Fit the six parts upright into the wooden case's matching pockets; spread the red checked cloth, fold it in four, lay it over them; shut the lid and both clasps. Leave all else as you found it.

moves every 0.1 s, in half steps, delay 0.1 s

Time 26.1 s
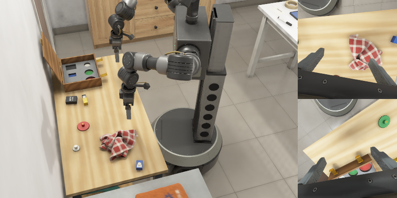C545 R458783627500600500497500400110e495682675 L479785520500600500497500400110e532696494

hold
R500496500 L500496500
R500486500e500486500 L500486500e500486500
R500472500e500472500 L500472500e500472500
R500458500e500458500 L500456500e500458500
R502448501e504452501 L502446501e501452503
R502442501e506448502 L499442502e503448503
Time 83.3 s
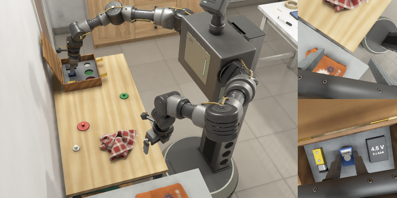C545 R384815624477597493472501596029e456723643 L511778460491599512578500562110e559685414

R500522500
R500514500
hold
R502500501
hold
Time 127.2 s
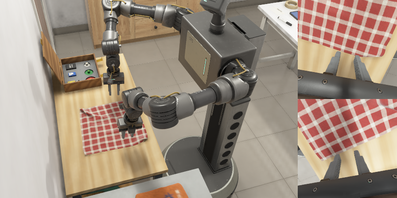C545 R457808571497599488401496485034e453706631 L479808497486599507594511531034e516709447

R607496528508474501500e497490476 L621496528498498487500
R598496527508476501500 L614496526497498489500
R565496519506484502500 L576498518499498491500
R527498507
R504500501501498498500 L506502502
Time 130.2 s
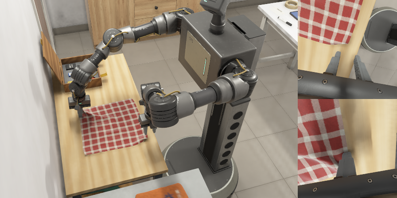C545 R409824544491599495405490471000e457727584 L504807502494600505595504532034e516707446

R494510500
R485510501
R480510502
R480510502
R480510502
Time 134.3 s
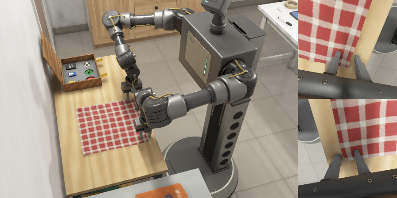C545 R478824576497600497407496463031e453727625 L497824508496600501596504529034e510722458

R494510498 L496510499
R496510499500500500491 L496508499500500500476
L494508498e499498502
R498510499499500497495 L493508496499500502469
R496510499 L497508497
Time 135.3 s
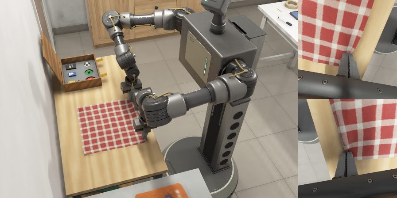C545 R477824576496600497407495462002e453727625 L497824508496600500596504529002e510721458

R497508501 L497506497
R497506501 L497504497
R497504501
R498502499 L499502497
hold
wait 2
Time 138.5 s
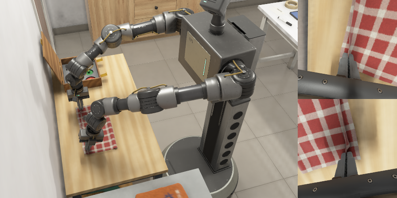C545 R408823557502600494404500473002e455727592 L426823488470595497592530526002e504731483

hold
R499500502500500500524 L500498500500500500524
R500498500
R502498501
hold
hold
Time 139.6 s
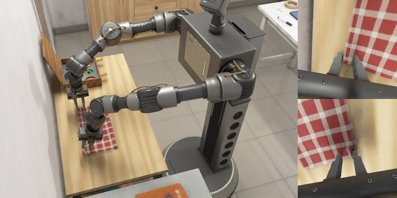C545 R408817557502600494404500473027e454723594 L426817487470595497592530526026e504726480

R509476505501530498500 L572434473506486494500e528436393
R508486502501536498500 L586442469509486492500e538438388
R508494502501540496500 L593448465509484490500e544444394
R507494504501540498500 L596448463509484490500
R509494505501538498500 L595448465507484490500
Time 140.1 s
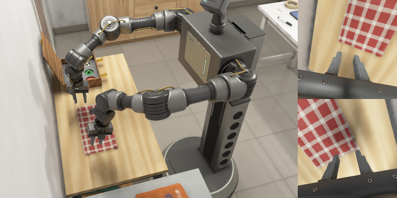C545 R409811558501600494400501498040e453719598 L442802481474597499590524537030e511710456

R509494505501538498500 L595448465507484490500
R510494503501538498500 L594448467507484490500
R509494505501540498500 L597448466509482490500
R509494505501538498500 L597450466509484490500
R511494506501538498500 L597450466509484490500
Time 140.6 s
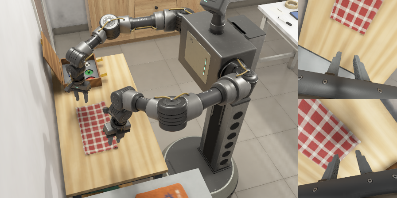C545 R411809559501600494405503531040e452719602 L465788472481598502585516550030e524700436

R511494506501538498500 L595448465507484490500
R511494506501540498500 L590452468508484488500
R511494506501538498500e496492513 L559468479
R511496506501538498500e498492514 L526488491504494495500
R508496507501538498500e496486511
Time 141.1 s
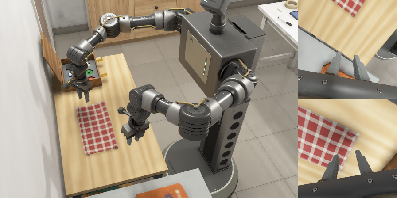C545 R414808560501600495420504560040e452719606 L486777464487599506579507561030e540694422

R508496507501540496500e499488508
R511496506501538498500
R513496504501538498500 L503500499
R511494504501538498500e498498512
R511494506501538498500e499490510 Le502494501
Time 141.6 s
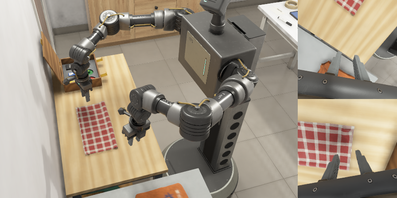C545 R416807561501600495444505583040e452718610 L486777464488599507579505562030e540694422

R511494506501538498500e496490511
R509494505501536498500e497492510
R507498504501524498500e501494504
hold
hold
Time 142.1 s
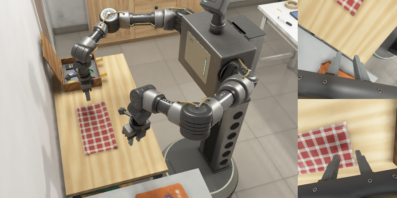C545 R419806562501600495471505596040e452716612 L486777464488599507579505562030e540693422

hold
hold
R500534500500498500504
R498570499500496500500
R499590502
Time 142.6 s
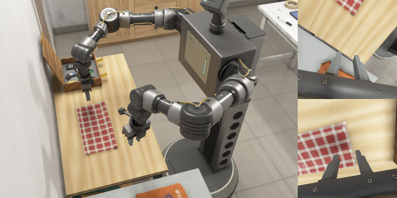C545 R419807562501600495472505596043e452716612 L486777464488599507579505562030e540693422

R498580499500496500500
R500562500
R502544501
R500522500
R502516501500500500489
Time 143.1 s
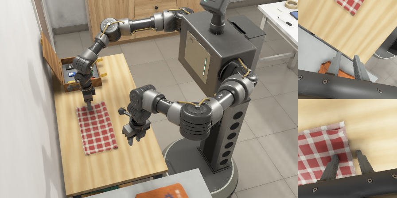C545 R418824562502600496469504595044e453727607 L486777464488599507579505562030e540693422

R502516501498500499500
R503516499497500497478 L496502501
R504516495
R504516493499500497490
R504516495500500500490
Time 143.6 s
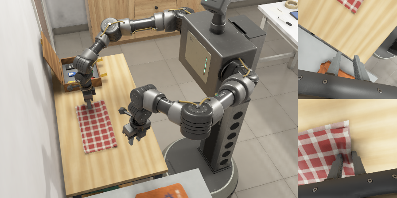C545 R418824563501600495469505595024e453728607 L487777464488599507579506562030e540693422

R503516499500500500492
R503516499498500499493
R502518501
hold
hold
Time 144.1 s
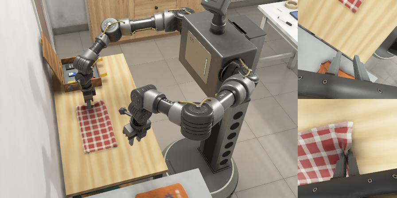C545 R419824561501600494469506595007e453728608 L487777464488599507579506562030e540693422

R501518503503500499500
hold
R502516501
R502512501
hold
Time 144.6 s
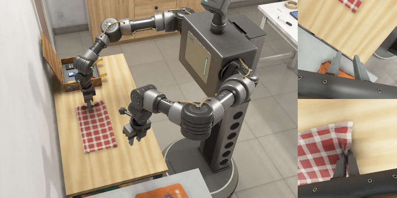C545 R419824561501600494469506595007e453728607 L487777464488599507579506562030e540693422

R501510503
hold
hold
R502500501
R502492501
R500490500
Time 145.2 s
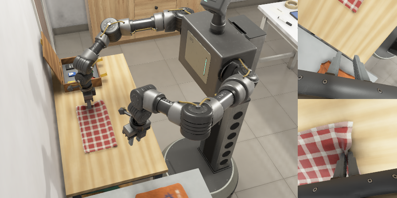C545 R419824561502600494469506595006e453728607 L487777464488599507579505562030e540693422

hold
hold
hold
hold
R502476494508510509500
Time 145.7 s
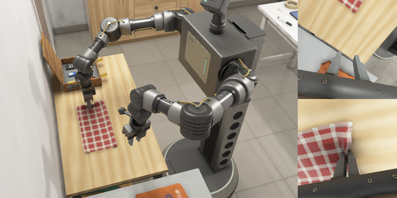C545 R419823561502600495469506595006e452727608 L486777464488599507579505562030e540693422

R505452485513520517500
R508436475518524523500
R510436468519524521500
R515436452516520516500e509444427
R521434435512516510500e519424407
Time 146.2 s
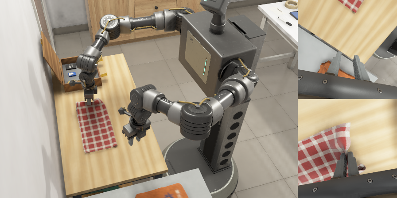C545 R420811556488599507485491599006e452720603 L487777464488599507579505562030e540693422

R525440422511512506500e530424394
R527450414508510502490e536452394
R530472407504506501500
R531494403500502500500
R532514401496500499500
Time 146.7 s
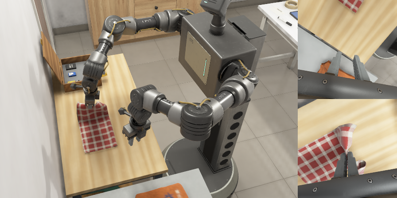C545 R427799536485598514494485599005e459707579 L487777464488599507579505562030e540693422

R531524403492496498500
R530532405485486495500
R529538409477478493500
R526544414473474491500
R526550420471474491500
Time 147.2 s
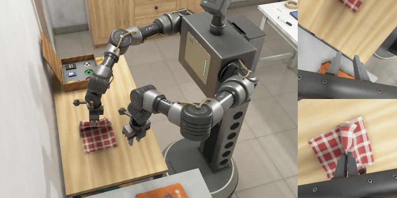C545 R434806512489599502484496599005e467715562 L487777464488599507579505562030e540693422

R520550431473478491500
R518548443477486495500
R515546454480494496500
R512544462482498496500
R505528477489498496500
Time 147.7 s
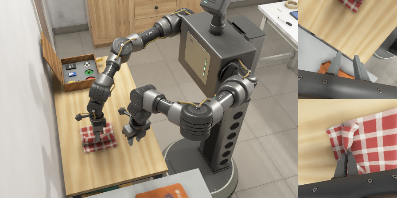C545 R439818497495598482472516595005e469725560 L486777464488599507579505562030e540693422

hold
hold
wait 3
R499500502
hold
hold
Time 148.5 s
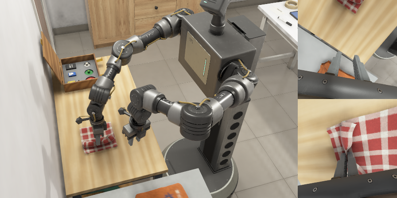C545 R439821495496598479471519594005e469728560 L486777464488599507579505562030e540693422

hold
R500498500500500500518
hold
hold
hold
hold
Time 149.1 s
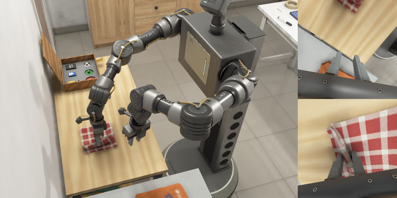C545 R439821495496598479471519594023e469728560 L486777464488599507579505562030e540693422

R501498496498500499500
R508496475494498500500
R516490457492496499500
R515472459494496498500
R509452480496498499525
